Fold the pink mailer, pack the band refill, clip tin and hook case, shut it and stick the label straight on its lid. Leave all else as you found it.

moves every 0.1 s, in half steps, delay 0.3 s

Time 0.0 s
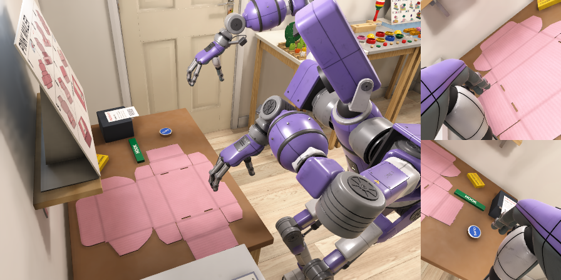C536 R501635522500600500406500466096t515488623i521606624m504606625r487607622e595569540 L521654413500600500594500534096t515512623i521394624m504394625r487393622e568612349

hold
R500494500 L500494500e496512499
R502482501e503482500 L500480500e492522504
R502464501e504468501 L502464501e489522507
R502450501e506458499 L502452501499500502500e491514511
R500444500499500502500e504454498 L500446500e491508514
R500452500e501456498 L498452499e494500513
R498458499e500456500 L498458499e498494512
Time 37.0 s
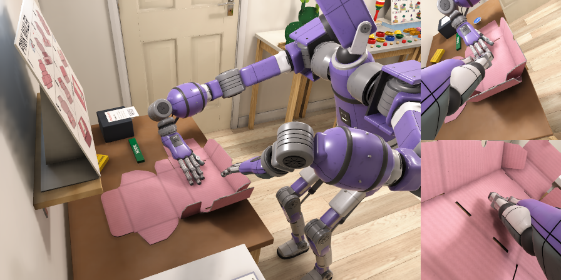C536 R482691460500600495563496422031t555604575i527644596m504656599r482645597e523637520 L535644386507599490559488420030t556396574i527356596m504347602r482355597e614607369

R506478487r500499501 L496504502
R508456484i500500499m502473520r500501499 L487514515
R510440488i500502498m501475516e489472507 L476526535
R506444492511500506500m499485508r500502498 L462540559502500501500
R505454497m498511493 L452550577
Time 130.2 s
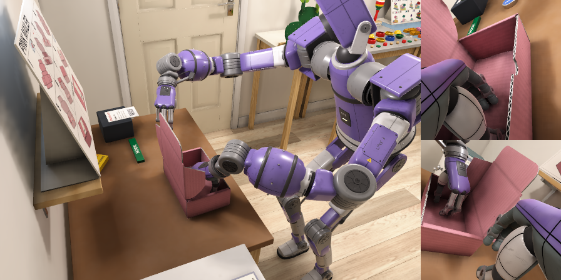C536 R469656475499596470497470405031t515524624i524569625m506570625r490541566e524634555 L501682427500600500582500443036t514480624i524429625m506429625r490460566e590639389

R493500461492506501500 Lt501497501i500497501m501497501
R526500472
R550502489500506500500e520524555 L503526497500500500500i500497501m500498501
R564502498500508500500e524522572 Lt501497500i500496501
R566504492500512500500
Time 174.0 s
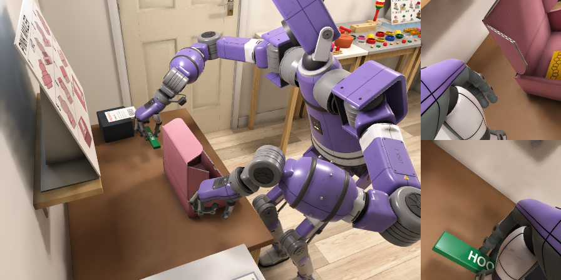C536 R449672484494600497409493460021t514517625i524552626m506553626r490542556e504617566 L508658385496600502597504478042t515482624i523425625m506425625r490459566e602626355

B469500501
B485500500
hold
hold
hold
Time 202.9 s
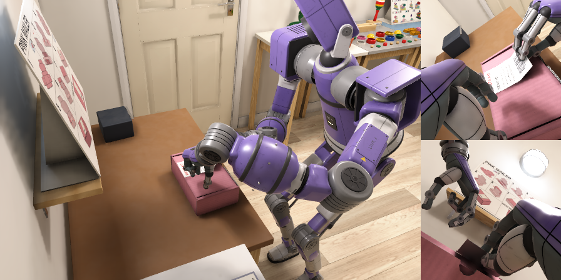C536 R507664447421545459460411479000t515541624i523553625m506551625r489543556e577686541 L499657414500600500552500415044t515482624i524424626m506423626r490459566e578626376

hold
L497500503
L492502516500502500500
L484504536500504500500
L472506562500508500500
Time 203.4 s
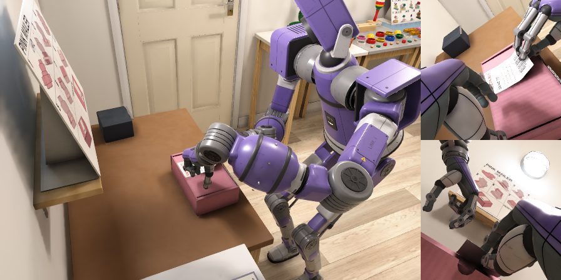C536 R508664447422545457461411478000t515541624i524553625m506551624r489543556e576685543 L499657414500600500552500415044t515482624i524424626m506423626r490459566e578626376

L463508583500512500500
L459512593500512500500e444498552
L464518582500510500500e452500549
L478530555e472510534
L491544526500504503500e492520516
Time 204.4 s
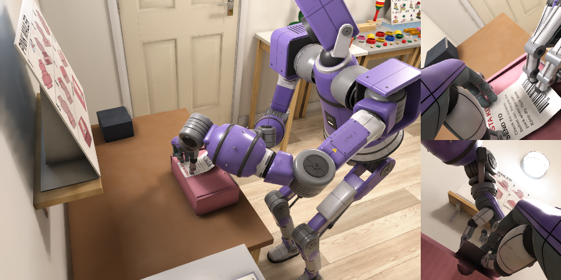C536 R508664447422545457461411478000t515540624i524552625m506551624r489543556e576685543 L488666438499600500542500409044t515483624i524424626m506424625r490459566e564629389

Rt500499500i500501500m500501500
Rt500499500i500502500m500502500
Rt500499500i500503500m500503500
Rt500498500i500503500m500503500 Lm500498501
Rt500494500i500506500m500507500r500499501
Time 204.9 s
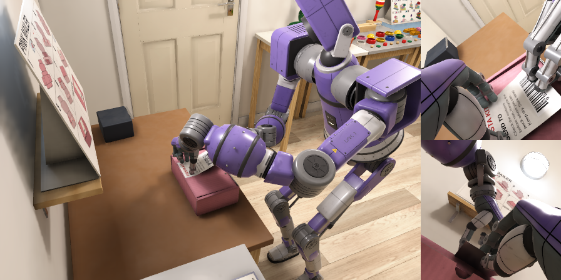C536 R508663447422545457461411478000t515539624i524553625m506551624r489543556e576685543 L488666438499600500543500409044t515483624i524424626m506425625r490459566e564629390

Rt500491500i500508501m500509501r500499505 Lt501499500i499500500
Rt500491500r501497507 Lm501498501
Rt500493500r501498507
R502500501i500501500r501499505 Lt501498500m501497501
R511500506r500500503
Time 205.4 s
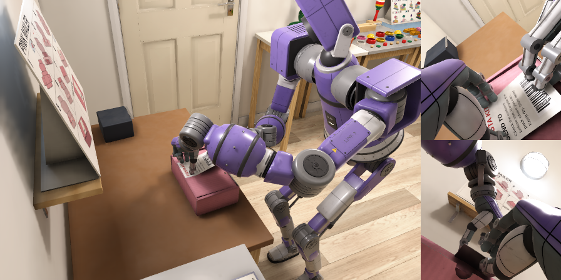C536 R508662447422545457461411478011t515533624i524559625m506559624r489542557e576685543 L488665438500600499543500410044t515483624i524424626m506425625r490459566e563629390

R522500511m500501500 Lm500497502
R530500514
R533498517t500497499i500503500m500504500 Lt498498501i501500500
R521496522500498497500t500491499i500509500m500509500 Lt496499501m499497502
R497496526t500487500i500514500m500514500 Lt496499500
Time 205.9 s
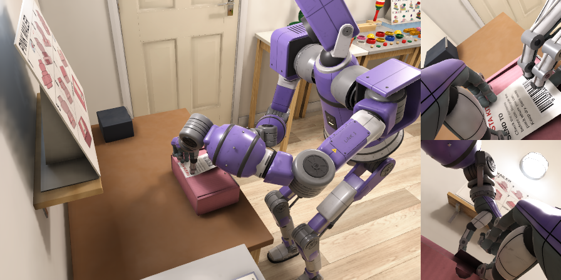C536 R509663448422544457461410478022t515526625i524563626m506563625r490540565e577685543 L488666439500600500542500409044t517483624i523424625m507424625r490459566e563629390

R480492538503498497500t500484500i500514500m500514500 Lt496500500
R472490550t499485500 L501518496t495500500
R464488553t498486500 L508504499t495500500
R458486548t498495500 L519492505t495501500
R453484542500500500500t499504500 L539490516
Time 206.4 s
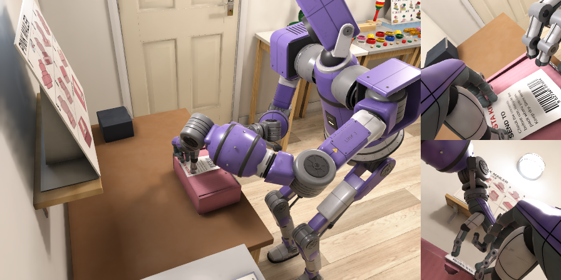C536 R512661454423545456460411478042t517519624i524576626m506576625r490540566e579683550 L489665439499600500543500410043t517482625i524424625m506424625r490459566e564629390

R450486539t499507501 L552496522t501501500m500501500
R447486536t500507501 L540512517t502501500m500502499
R444486534t500503500 L518524507
R442486533 L502520501
R443488531 L503512500
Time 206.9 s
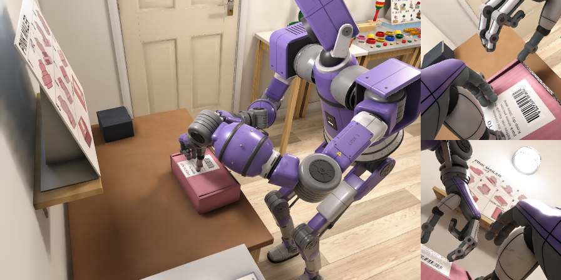C536 R501657466423546456460411477055t515510624i524580626m506581625r490540566e570677563 L495664441500600500543500410044t513482625i524424626m506421627r490459566e567631386

R442488533e468474526 L513500503t501499500
R445486532e470474524 L525490510
R458490525e479478519 L542490519m501500500
R472492518e485484511 L551496523
R485494509e493492505 L539514516
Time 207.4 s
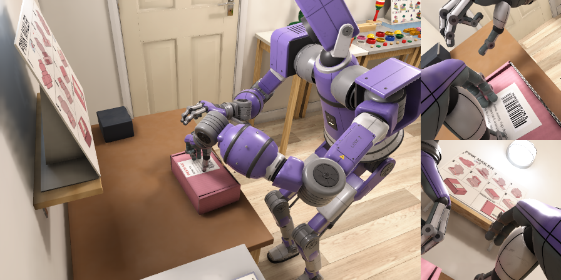C536 R487654475423546456460411477052t515513624i524580626m506581625r490540566e561670570 L498666443500600500543500410044t514483625i524424626m506424625r490459566e569632385

Re499498502 L515524507
L502518501m499500500
hold
hold
hold
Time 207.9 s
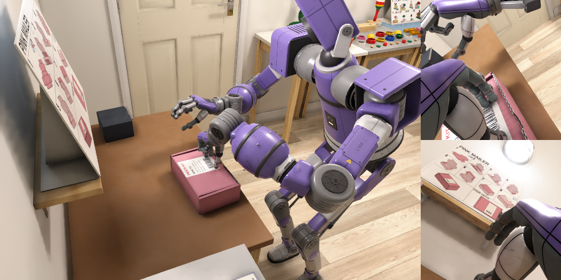C536 R480652479423546456460411477052t515513624i524580626m506581625r490540566e557666573 L507666447500600500543500410044t515483625i524424626m507424625r490459566e573634382

Lm500499501
Li499500500
R497502500 Lm500498501
hold
R498502499
R498502499 Lt501499499
hold
L498510499i501500500
L500498497t501499500m500497502
L501482496
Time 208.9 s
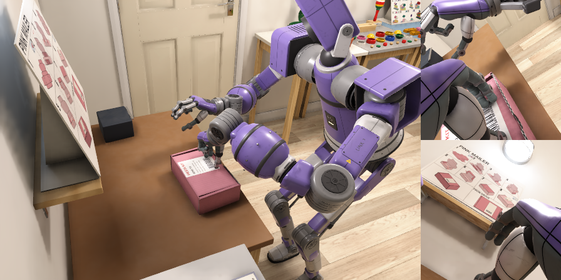C536 R480652479423546456460411477052t515513624i524580626m506581625r490540566e557666573 L507666447500600500543500409044t515483624i523424625m506425625r490459566e573634382

L505462481502498501500t500500501
L514452465503494503500m500501500
L525462438505490504500m500502499
L532476420507488504500e570488449
L536484408509486505500
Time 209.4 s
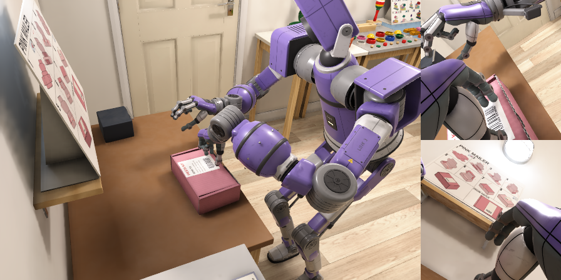C536 R480652479423546456460411477052t515513624i524580626m506581625r490540566e557666573 L508661445499600501544501410044t516482624i524424625m506422627r490459566e574632381

L538486407509486505500
L538488407509486505500
L536486406509484505500
L538486407507484504500
L535488413507486504500
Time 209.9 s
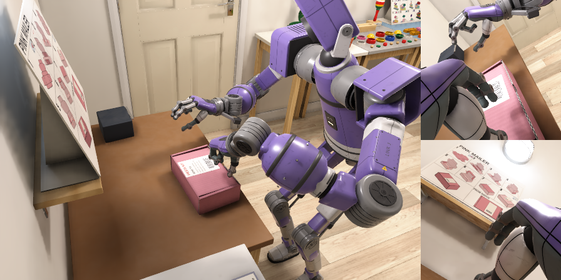C536 R480652479423546456460411477052t515513624i524580626m506581625r490540566e557666573 L517656423494600507553509416043t516482625i524424625m506424626r490459566e592630369

L530490429506490502500
L521494450503492503500
L509496474502496501500
hold
hold
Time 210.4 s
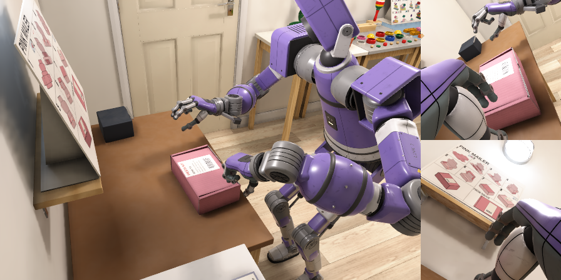C536 R480652479423546456460411477052t515513624i524580626m506581625r490540566e557666573 L525652402489599513562517424043t516482625i524424625m506424626r490459566e612627363

hold
hold
hold
hold
hold
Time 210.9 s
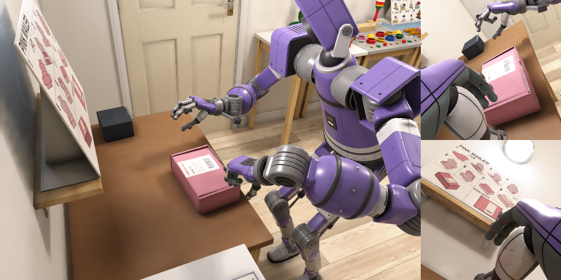C536 R480652479423546456460411477052t515513624i524580626m506581625r490540566e557666573 L525652400489598513563517425043t516482625i524424625m506424626r490459566e614627363

hold
hold
hold
hold
hold
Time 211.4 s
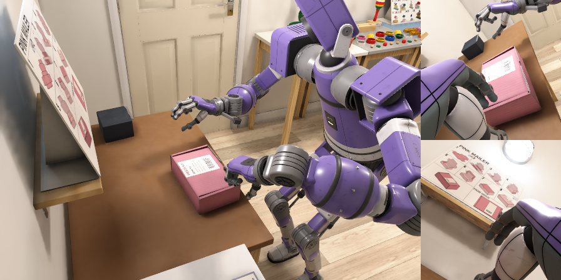C536 R480652479423546456460411477052t515513624i524580626m506581625r490540566e557666573 L526652400489598513563517424043t516482625i524424625m506424626r490459566e614627363

done
